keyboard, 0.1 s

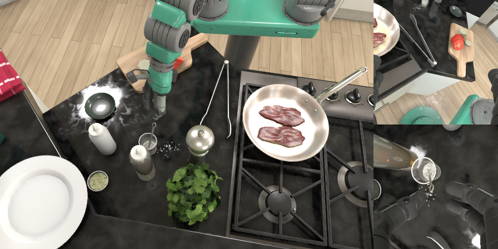R -79 689 364, -19 91 -36, -37 27 89, 23, tips 0 -20 145, 12 20 146, -12 20 146. L 357 527 665, -72 60 -34, -61 -32 72, 126, tips 0 75 145, 12 -74 147, -12 -74 147. Camera 1756, 2 91 42, 100 -2 0

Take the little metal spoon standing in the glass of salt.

R> a1 f1 x6 thumb 0 -9 4 index 0 8 3 middle 0 8 3
